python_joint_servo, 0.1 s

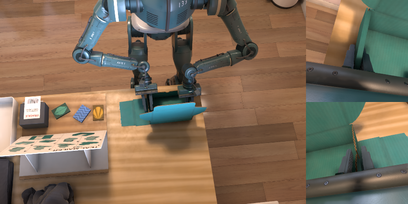R joints 26 37 -81 117 -31 -74 88, 417 -102 808, 88 5 -48, 6 -100 -1, 22. L joints 38 35 -79 115 9 -84 82, 414 110 784, 56 4 -83, 6 -100 -1, 13. Torso joints 411. Base. Camera 965 -155 2323, -36 5 -93, 8 100 2
right.servo_j([0.445, 0.650, -1.413, 2.037, -0.538, -1.291, 1.537])
right.gripper.move(0.022)
left.servo_j([0.655, 0.608, -1.380, 2.009, 0.165, -1.459, 1.434])
left.gripper.move(0.013)
torso.move(0.411)
base.move(0.000, 0.000, 0.000)

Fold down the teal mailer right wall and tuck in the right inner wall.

right.servo_j([0.452, 0.652, -1.406, 2.049, -0.505, -1.299, 1.518])
right.gripper.move(0.030)
left.servo_j([0.652, 0.607, -1.383, 2.009, 0.148, -1.457, 1.440])
